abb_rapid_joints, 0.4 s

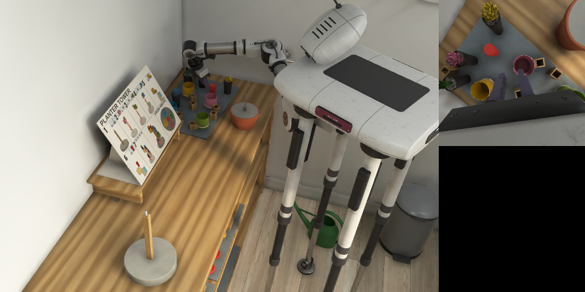R joints 35 107 -102 80 -84 100 142, 817 -35 909, -7 -37 -93, -98 18 0, 26. Torso joints 573. Base. Camera -568 1269 2164, 53 -54 -66, -69 -72 4
MoveAbsJ [34.7,107.2,-101.5,79.8,-84.0,99.8,142.4], vmax, fine, tool0;
g_MoveTo 26.1;
Set_torso [573.5];
Set_base [0.0,0.0,0.0];

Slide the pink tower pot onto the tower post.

MoveAbsJ [37.1,103.1,-105.1,83.6,-87.7,94.8,144.5], vmax, fine, tool0;
